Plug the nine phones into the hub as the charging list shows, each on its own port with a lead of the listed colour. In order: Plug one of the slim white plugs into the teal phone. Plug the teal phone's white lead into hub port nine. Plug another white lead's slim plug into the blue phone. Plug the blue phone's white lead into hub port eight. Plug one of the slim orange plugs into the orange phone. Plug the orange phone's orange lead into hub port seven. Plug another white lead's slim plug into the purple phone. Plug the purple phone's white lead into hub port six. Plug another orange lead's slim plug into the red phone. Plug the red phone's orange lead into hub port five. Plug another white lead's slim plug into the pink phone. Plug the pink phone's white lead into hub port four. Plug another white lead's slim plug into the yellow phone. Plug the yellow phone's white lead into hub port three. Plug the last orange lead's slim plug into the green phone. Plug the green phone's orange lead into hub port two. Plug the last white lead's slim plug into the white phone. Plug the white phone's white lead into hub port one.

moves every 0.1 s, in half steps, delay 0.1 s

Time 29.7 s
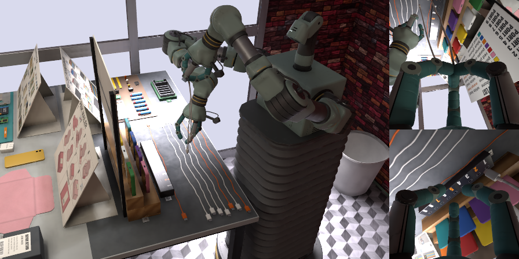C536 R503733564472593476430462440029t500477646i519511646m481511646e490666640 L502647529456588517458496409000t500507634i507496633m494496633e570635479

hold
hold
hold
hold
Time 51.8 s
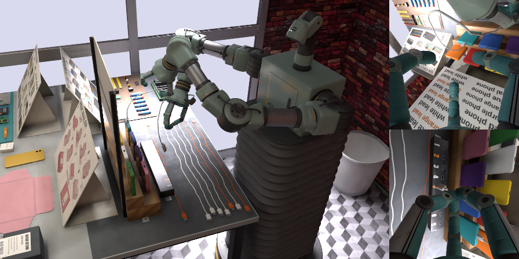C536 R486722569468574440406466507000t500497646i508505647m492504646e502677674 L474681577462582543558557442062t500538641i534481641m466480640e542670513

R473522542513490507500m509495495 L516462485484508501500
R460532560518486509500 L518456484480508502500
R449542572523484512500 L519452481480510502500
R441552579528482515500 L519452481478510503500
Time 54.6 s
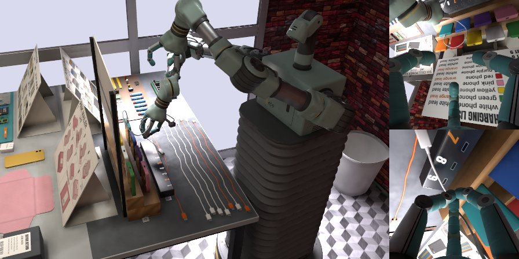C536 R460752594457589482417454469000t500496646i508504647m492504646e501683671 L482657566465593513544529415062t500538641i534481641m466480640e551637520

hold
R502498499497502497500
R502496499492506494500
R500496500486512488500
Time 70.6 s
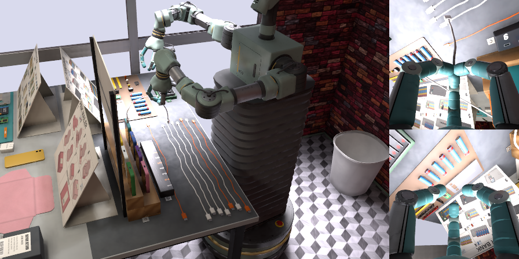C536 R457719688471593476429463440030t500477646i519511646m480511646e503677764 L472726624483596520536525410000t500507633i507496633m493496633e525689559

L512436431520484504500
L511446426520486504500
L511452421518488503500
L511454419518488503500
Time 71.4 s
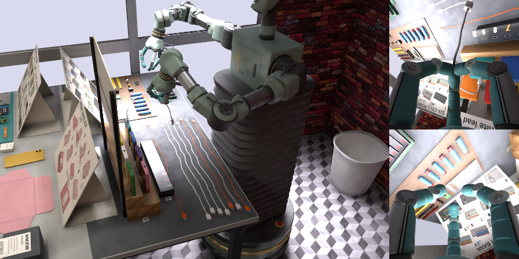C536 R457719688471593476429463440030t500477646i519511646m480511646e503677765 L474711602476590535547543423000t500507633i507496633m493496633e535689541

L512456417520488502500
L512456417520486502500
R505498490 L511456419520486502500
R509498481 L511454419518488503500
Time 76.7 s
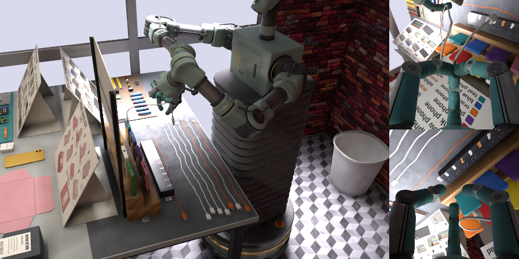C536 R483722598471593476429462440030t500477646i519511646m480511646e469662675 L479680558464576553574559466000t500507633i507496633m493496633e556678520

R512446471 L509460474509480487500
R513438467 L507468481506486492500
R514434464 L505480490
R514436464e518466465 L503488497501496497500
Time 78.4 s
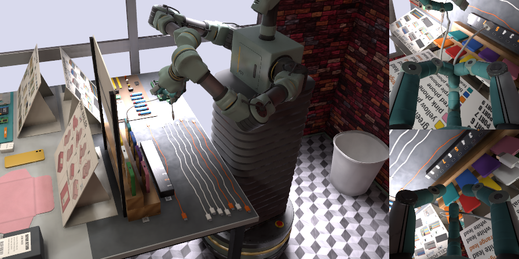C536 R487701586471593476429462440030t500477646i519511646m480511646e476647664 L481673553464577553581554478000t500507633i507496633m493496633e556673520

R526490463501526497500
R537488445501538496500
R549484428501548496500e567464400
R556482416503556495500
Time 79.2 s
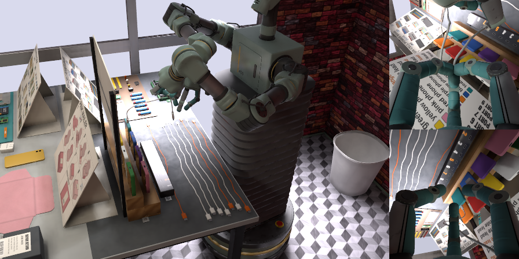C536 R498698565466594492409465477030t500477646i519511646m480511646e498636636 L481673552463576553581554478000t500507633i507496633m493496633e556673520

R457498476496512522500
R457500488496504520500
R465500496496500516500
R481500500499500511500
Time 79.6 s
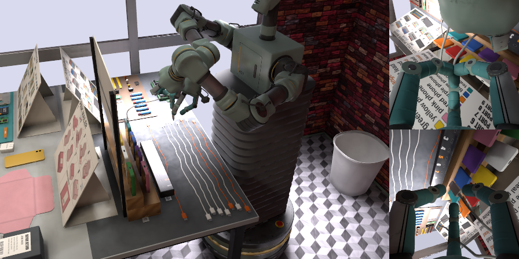C536 R493698561456590494412456485030t500477646i519511646m480511646e501637633 L481673553464577553581554478000t500507633i507496633m493496633e556673520

hold
hold
hold
hold
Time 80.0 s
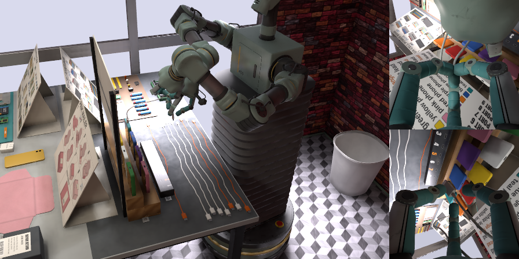C536 R490698560452588494414452485030t500477646i519511646m480511646e501637632 L481673553463577553581554478000t500507633i507496633m493496633e556673520

hold
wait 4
R499498504
R495500504t500503500i497498500m503498500
Rt500504500m504498500
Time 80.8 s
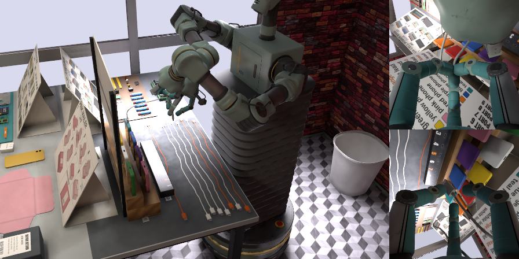C536 R490698560452588494414452485030t500477646i519511646m480511646e501637632 L481673553463577553581554478000t500507633i507496633m493496633e556673520

Rt500504500i497498500
Rt500504500i496498500m504498500
R501498504t500504500i496498500m504498500
Rt500504500i496498500m504498500
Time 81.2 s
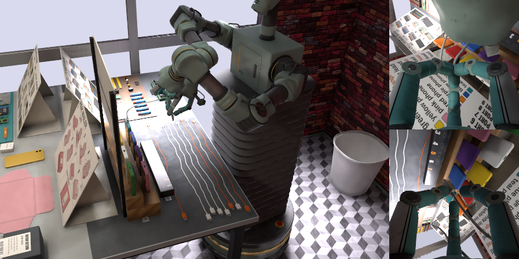C536 R489698560452588494414452485018t500483646i515509646m485509646e500637632 L481673553464577553581554478000t500507633i507496633m493496633e556673520

Rt500504500i496498500m504498500
Rt500504500i496498500m504498500
Rt500504500i496498500m504498500
Rt500504500i496497500m504498500
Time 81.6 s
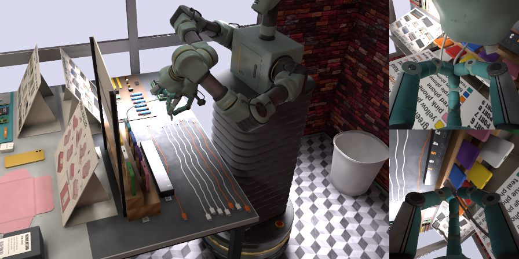C536 R489698560452588494414452485009t500488646i511506646m489506647e500637632 L481673553463577553581554478000t500507633i507496633m493496633e556673520

Rt500504500i496497500m504497500
Rt500504500i496497500m504497500
Rt500501500i498499499m503499499
Rt500505498i492496496m508496496
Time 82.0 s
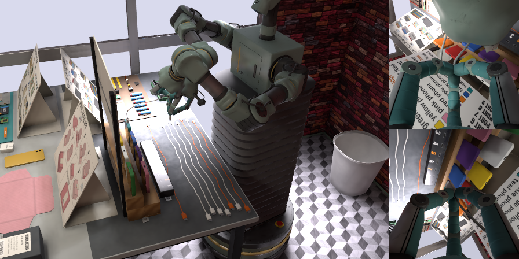C536 R489698560452588494414452485003t500491647i509505648m491505648e500637632 L481673553463577553581554478000t500507633i507496633m493496633e556673520

hold
Rt500505498
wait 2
R503496503496500499500t500506497i489494494m511494494 L500500508i489506492m511506492
R503496503491500497500t500507496i488494493m512494493 L496504516t500492494i490506492m510506492
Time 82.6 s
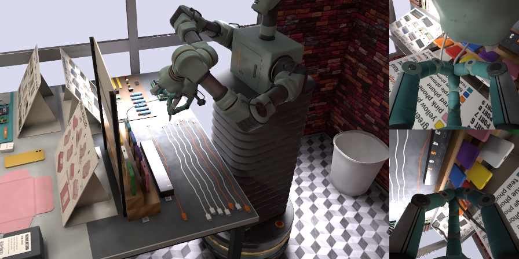C536 R489698560452588494414452485002t500493646i508504647m492504647e500637633 L481673553463577553581554478000t500507633i507496633m493496633e556673520

R503494503481500493500 L492514530t500493495i491505493m509505493
R501492502472500490500i488494493 L488522541
R501490502460500485500e439522554 L486528550
R500488500450500482500m512494493 L485528553t500494496i492504494m508505494
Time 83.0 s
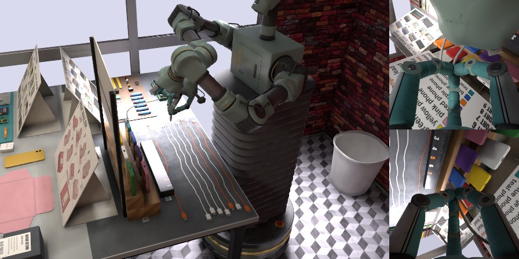C536 R490698560455588487412453489001t500493646i508504647m492504647e497637636 L480675556463577553581554478000t500507633i507496633m493496633e555675521

R502488499444500482500 L488524543t500502500i499500499m501500499
R502486499444500482500 L492516534t500516504i514491505m485492505
R501482497449500482500 Lt500526508i525485507m475486507
R499480496455500483500 L501510516t500529508i525486507m475486507
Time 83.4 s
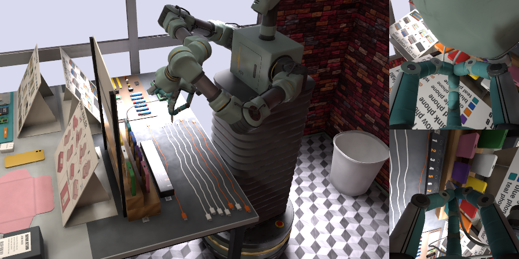C536 R491698559464584459408461501001t500493646i508503647m491504647e484643649 L477679562464577553581554477012t500512634i513492636m487493636e551678523

R493480498464502486500 Lt500526504
R487480500476504489500 Lt500529502
R485480500485504492500 Lt500525499
R482482501 L510508505t500523498
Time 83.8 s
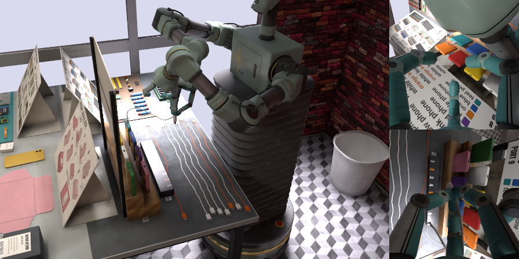C536 R493697558469577444406467506002t500492646i510498647m492504647e480647654 L476679563465578552581553476056t500532639i533481641m467481641e550677524

R477488507496502495500 L513504502501500502500t500517496
R473498515501502496500 L515498502497502503500
R464516526505500496500 L516490499491506505500
R459538538508496498500 L518482499487508506500t500511502
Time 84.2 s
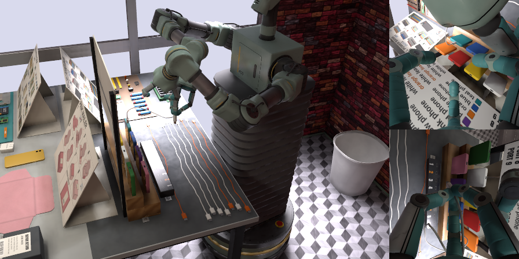C536 R492698559469576442406467506003t500491646i510497648m493504647e478649656 L476679563466578552580553473062t500539634i534481641m467481641e551676524

R456562553512490498500i486501493 L518476497483510507500t500509503
R456582566515486500500 L515472493481512508500t500504504
R456594574515484502500t500507497 L512468492480514508500t500495504
R455598577516484504500 L510468491479516506500t500491504
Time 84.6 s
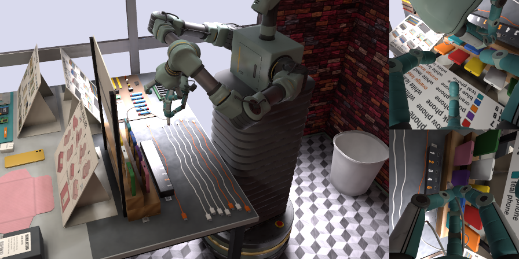C536 R486706565472579445406467501001t500493646i510500647m493506647e474655662 L478676562466581548577553465068t500549637i534481641m467481641e552673523

R455600579516482505500 L510468491477516507500t500492503
R455600577516482505500 L512468490477516507500
R452598575519482507500 L512468492477516507500
R447594573523484507500 L512468492479516506500
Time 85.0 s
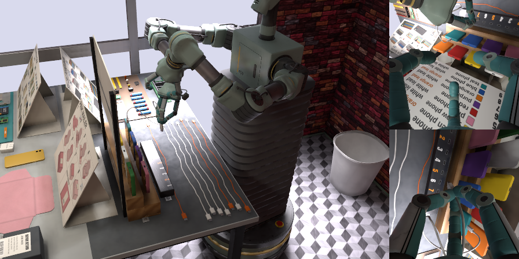C536 R477724578475583450407465488001t500494646i510500648m493506647e468668675 L480671559467586540571551450062t500539641i534481641m467481641e554663523

R439588567535488512500 L512468490478518505500
R435580560547494517500 L512468490478518505500
R436568551551498518500 L512468490479516506500
R443560540550500518500 L514470490477516507500
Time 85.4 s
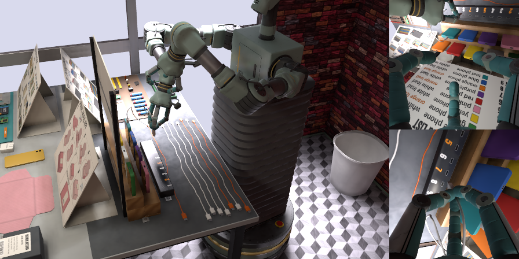C536 R467738589472589465411462475001t500494646i510500648m493506647e467671676 L481667558468589533564546438062t500539641i534481641m467481641e555656524

R455554531538500513500 L514470490477516507500
R469552522526500509500 L514468491477516507500
R484546515 L512468492478516505500
R492536509 L510470493478516505500
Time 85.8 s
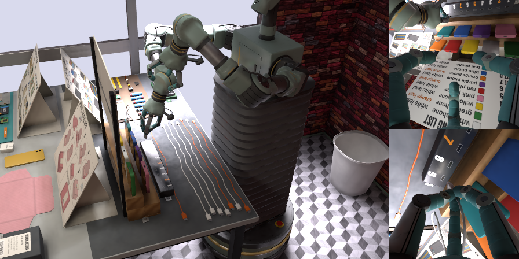C536 R460748594466592483413462467001t500494646i510501648m493506647e468673670 L483662555466591524556540428062t500539641i534481641m467481641e557650525

R499522504503500501500 L510470493478518505500
R501510502501500502500 L512470492479518506500
L511474495481514506500
L511478495485510505500
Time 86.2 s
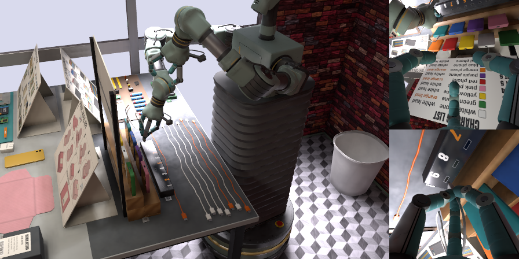C536 R459752595465593485414462467001t500494646i510501648m493506647e468675670 L484659554466592518549533419062t500539641i534481641m467481641e558646526

L508486498490506503500
hold
L503496501498502501500
hold
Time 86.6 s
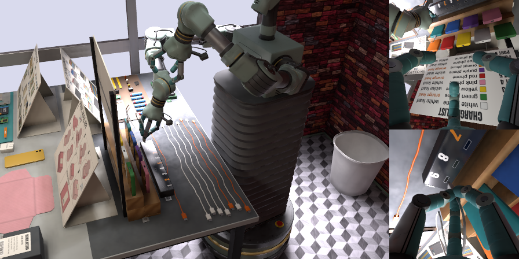C536 R459752595465592485414462467001t500494646i510501648m493506647e468675670 L485656553465593513544529415062t500539641i534481641m467481641e560643527

hold
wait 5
R501496502497504499500
R501496502494508495500
R499496503490516488500
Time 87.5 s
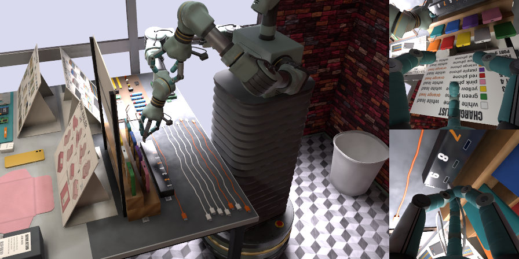C536 R459752595465592485413462468001t500494646i510501648m493506647e468675670 L485656553465593513544529415062t500539641i534481641m467481641e560643527

R499496504488522483500
R497496505485528479500
R495498506485530478500
R495498506483530478500
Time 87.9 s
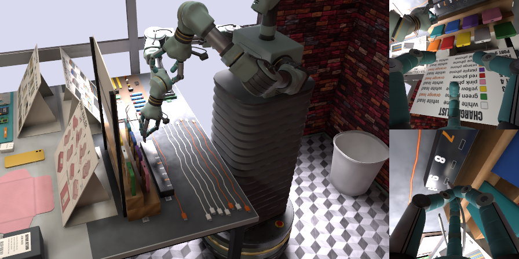C536 R459751595472594482406469483001t500494646i510501648m493506647e467676673 L485656553465593513544529415062t500539641i534481641m467481641e560643527

R495496506483530478500
R498496507483530478500
R495496506483530478500
R497496505486524481500
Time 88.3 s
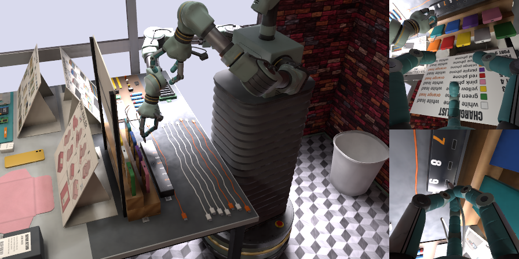C536 R458751595480595478402479499001t500494646i510501648m493506647e467678676 L485656553465593513544529415062t500539641i534481641m467481641e560643527

R497498505490518486500
hold
R503496501497506497500
R503496501
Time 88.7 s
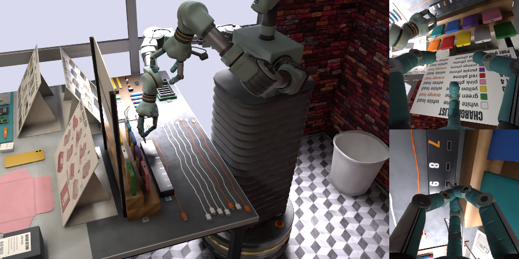C536 R458751596484595474401486509001t500494646i510501648m493506647e466679680 L485656553465593513544529415062t500539641i534481641m467481641e560643527

hold
hold
hold
hold
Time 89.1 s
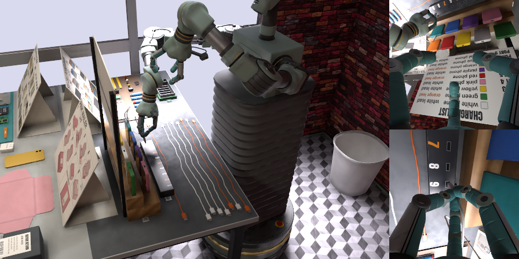C536 R458751596484595474401487510001t500494646i510501648m493506647e466679680 L485656553465593513544529415062t500539641i534481641m467481641e560643527

hold
R515502495520508523500
R524504490534514544500
R525506486533514544500
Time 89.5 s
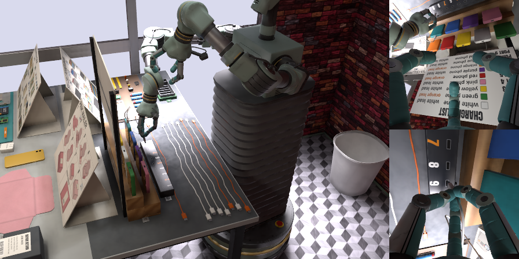C536 R458752596480596479402482511001t500494646i510501648m493506647e466678679 L485656553465593513544529415062t500539641i534481641m467481641e560643527

R514504491520508531500
R506506498509504514500
R501508504
R499508504
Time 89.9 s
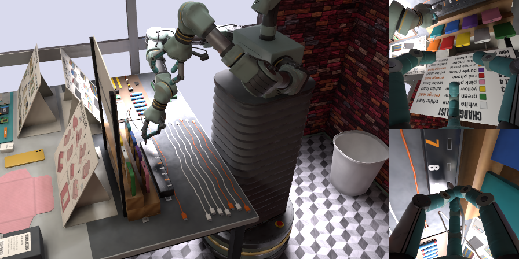C536 R460753594463593492408464513001t500494646i510501648m493506647e470673665 L486656552465593513544529415062t500539641i534481641m467481641e560643527

R499508504
hold
hold
hold
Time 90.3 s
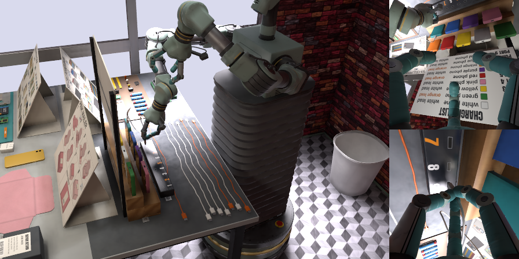C536 R460754595463592492408464513001t500494646i510501648m493506647e470674664 L485656553465593513544529415062t500539641i534481641m467481641e560643527

hold
hold
hold
R505508503
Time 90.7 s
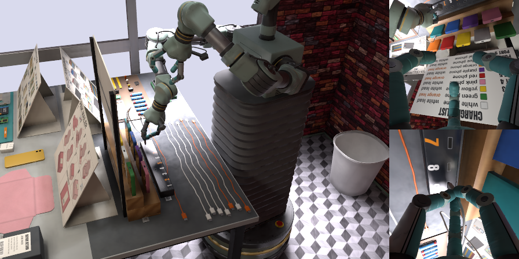C536 R460754595463592492408464513001t500494646i510501648m493506647e470674664 L485656552465593513544529415062t500539641i534481641m467481641e560643527

R508516504
R508522504
R508524506
R508526506
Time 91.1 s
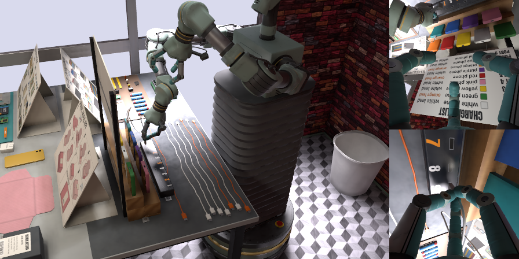C536 R460755595462592491408463513001t500495645i510502648m493507647e470675664 L486656553465593513544529415062t500539641i534481641m467481641e560643527

R508526506
R506524505
hold
hold
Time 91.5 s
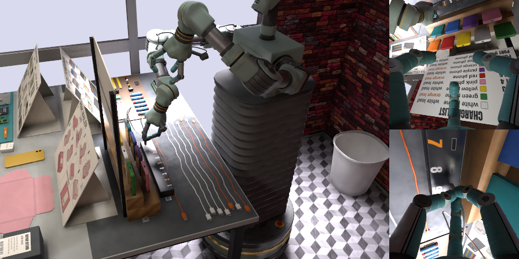C536 R461756595461592491408463513001t500496645i510502648m493508647e470676664 L486656553465593513544529415062t500539641i534481641m467481641e560643527

hold
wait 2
R506512505t500502498i488496493m509491494 L504504501500502500500t500495496i493504492m507504492
R506508505t500493500i496501496m500496497 L512510498499504498500t500488492i490506492m510506492
R505504503t500484502i506507499m490502499 L525524492497506497500i491505493m509505493
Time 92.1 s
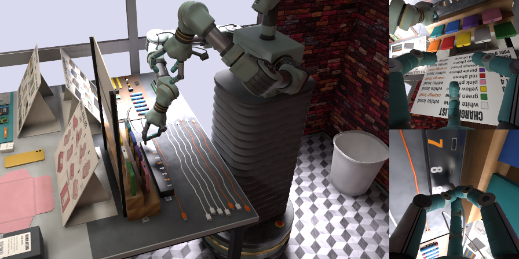C536 R461756595461592491408463513001t500496645i511503647m494508647e470676664 L486656553465593513544529415054t500536639i530483637m471483637e560643527

R505500503t500482502i509509500m487504500 L538538488496510495500i492505497m508504497
R505494503i510509501m486504501 L557556482494514495500t500497498i490506499m510506499
R503488503i510507501m490502501 L573572478494518494500t500498499i495503500m505503500
R509482501i503502500m496500500 L587588475493520492500t500495500i496502500m504503500
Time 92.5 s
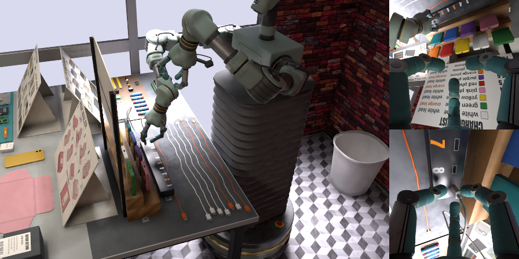C536 R461757595463592492408464513030t500478646i520512647m480512646e470675664 L493665550468594513538525411029t500526633i518490633m482490633e566649520

R517478501m500499500 L593602477490524488500t500493500i497502500m503502500
R531468499m501500500 L592612494490528486500t500495500
R545456497t500494500i503502500m497503500 L585618518489532485500t500496500i498501500
R551442503502496499500t500486500i511506500m489507500 L567616553489534485500t500501500
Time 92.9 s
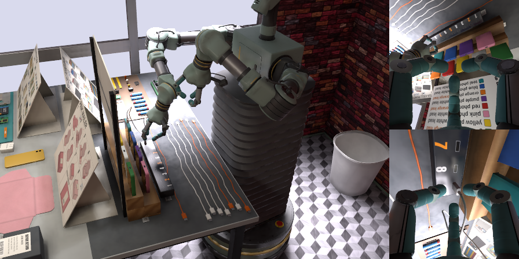C536 R465753594463592492408464513032t500476646i521513646m479512646e470672663 L508682547476596512527518405021t500520633i515491633m485491633e576659512

R548432512502490499500t500480500i517509500m483510500 L545608585486534483500t500498499i496502498m504502498e469556501
R532426528504480499500i514508500e497458530 L522592612487534485500t500497500i499500500m501500500
R513426542505472496500e491464553 L503578631489530485500t500498499i498501499m502501499
R499426552507466496500 L489566641490528486500t500498501i501499501m498499501
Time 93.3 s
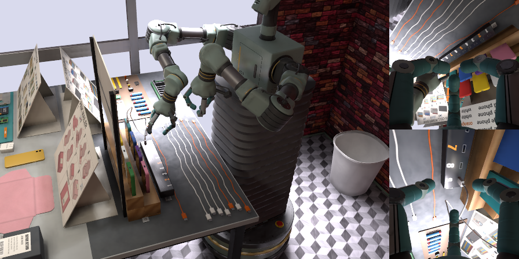C536 R471743596464593490407464506068t500458646i536521647m464521647e471665664 L513697559485598509512511401017t500518632i513492632m487492632e572666512

R494426556507464496500 L482560646490526488500t500499500
R496424560507462496500 L480558646491526490500
R496422562507460496500 L480556644493526490500
R495422564508460498500 L482552639493524490500i501500500
